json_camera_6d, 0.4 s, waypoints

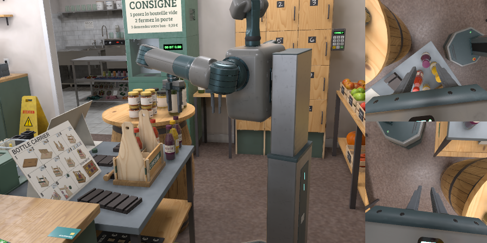R 211 -64 2254, 5 96 28, -93 -6 36, 30. L -43 -66 2025, 5 96 27, 73 15 -67, 66. Base. Camera 724, -5 -96 -28
{"right": {"position": [0.211, -0.064, 2.254], "rotation": [-0.366, 0.274, -0.889, -0.930, -0.060, 0.364], "gripper": 0.030}, "left": {"position": [-0.043, -0.066, 2.025], "rotation": [0.683, -0.227, 0.695, 0.729, 0.148, -0.668], "gripper": 0.066}, "base": [0.000, 0.000, 0.000]}

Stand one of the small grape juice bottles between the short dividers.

{"right": {"position": [0.210, -0.064, 2.253], "rotation": [-0.366, 0.274, -0.889, -0.930, -0.060, 0.364], "gripper": 0.030}, "left": {"position": [-0.039, -0.012, 2.042], "rotation": [0.693, -0.230, 0.683, 0.719, 0.159, -0.676], "gripper": 0.066}, "base": [0.000, 0.000, 0.000]}
